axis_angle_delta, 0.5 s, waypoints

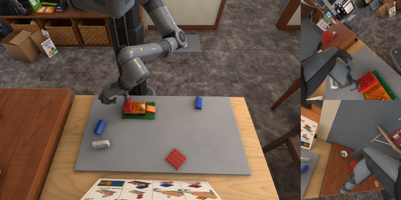R 527 42 475, 0 0 -100, 100 0 0, 96, tips 17 -13 122, 29 106 123, 6 107 125, -18 107 121. L 439 290 115, 2 1 -100, -40 92 0, 76, tips 17 0 123, 28 -93 125, 6 -93 124, -13 -40 66. Base. Camera 768 633 743, -51 -27 -81, -45 89 -2

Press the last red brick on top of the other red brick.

right position: -0.1 0.0 0.0; thumb: 0.0 0.0 0.0
left position: 0.3 -0.4 -0.7; rotation: -0.52 -0.85 0.09 0.3; gripper: 7.6; thumb: 0.0 0.0 0.0; index: 0.0 0.0 0.0; middle: 0.0 0.0 0.0; ring: 0.0 0.0 0.0
base: 0.0 0.0 0.1
